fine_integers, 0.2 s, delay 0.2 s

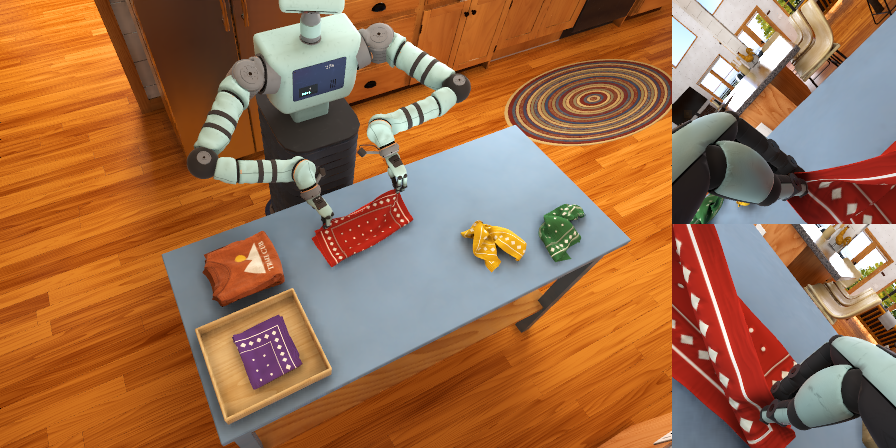R 458 -142 893, 10 3 -99, 97 20 11, 0, tips 12 31 106, 18 41 105, 3 40 107. L 483 101 977, 28 4 -96, -95 -13 -28, 0, tips 14 -33 105, 18 -43 106, 5 -41 106. Base. Camera 1203 -503 2098, -50 27 -82, 43 90 3
45799,-14218,89297,19440,23826,1307,0,1234,3134,10596,1824,4103,10515,340,4026,10654,48330,10124,97652,-21930,19211,-2755,0,1363,-3322,10543,1819,-4253,10564,518,-4052,10615,0,0,0

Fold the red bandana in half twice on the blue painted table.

47575,-14477,91586,19142,23259,2251,0,1491,5733,9532,1583,2684,9877,432,3129,10163,48104,10250,97341,-21809,19034,-2874,0,1506,-5703,9531,1598,-2728,9854,428,-3229,10152,-2,1,0
